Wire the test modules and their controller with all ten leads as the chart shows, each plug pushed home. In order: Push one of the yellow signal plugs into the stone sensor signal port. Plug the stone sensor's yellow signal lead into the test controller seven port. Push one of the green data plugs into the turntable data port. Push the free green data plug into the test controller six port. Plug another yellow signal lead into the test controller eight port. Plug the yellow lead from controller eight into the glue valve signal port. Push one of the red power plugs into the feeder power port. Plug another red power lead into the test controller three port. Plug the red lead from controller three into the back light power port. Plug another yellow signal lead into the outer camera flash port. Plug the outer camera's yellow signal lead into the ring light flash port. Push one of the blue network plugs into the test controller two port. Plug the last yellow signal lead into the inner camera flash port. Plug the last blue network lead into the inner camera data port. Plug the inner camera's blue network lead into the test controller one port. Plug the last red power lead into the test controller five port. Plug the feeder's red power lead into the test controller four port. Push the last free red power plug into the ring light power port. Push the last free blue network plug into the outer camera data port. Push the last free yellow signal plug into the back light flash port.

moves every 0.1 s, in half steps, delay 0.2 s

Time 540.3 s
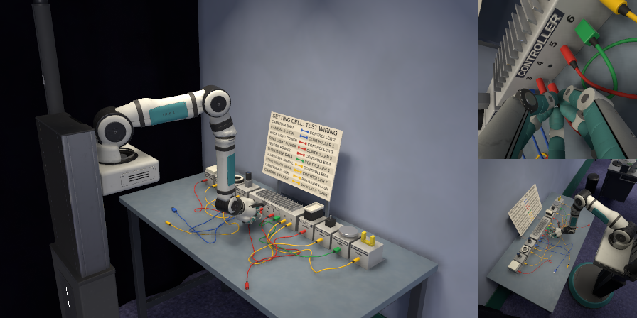C520 R519721683550552570435576490006t500489647i512496647m507508647r493509647l488496647e479588636

R499498498
Rr512495494
R500498500
R504498505500498500500m488497495
R509500508499496498500
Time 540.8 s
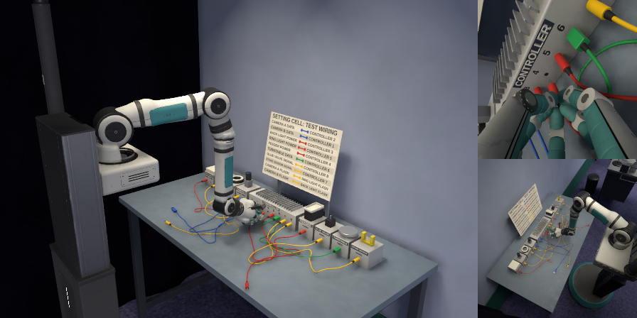C520 R521722683555550567435576497006t500489647i512496647m507508647r493509647l488496647e478589637

R511500509498496499500
R511500509r513494493
R509498510m488497494
R506498507
R508498506
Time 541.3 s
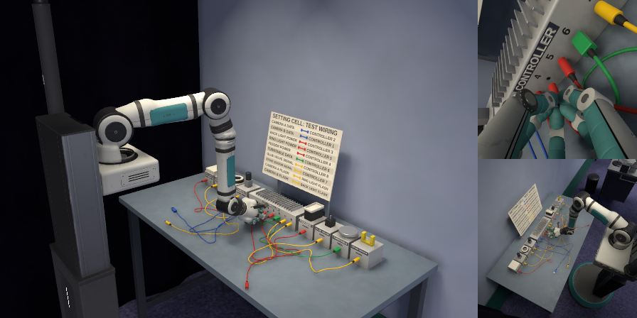C520 R523722686553550568435576494005t500489647i512496647m507508647r493509647l488496647e478590638

R508498506m487497494
Rr513494493
hold
hold
R506498505509506487500r514494492
